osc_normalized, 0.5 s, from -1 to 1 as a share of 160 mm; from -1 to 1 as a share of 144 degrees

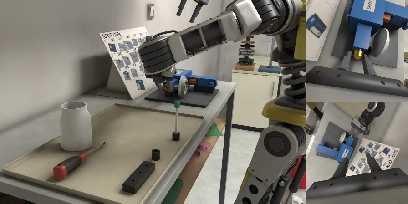R 440 20 334, 19 39 -90, 44 79 43, 54. L 440 142 61, 20 -53 -82, -94 -34 -1, 34. Base. Camera -328 1050 391, 64 -70 -31, -74 -68 1

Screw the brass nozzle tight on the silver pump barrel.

[0.000, 0.000, 0.000, 0.000, 0.000, 0.000, 0.02, 0.010, 0.002, -0.001, -0.113, 0.319, 0.000, 0.38, 0.000, 0.000, 0.000]
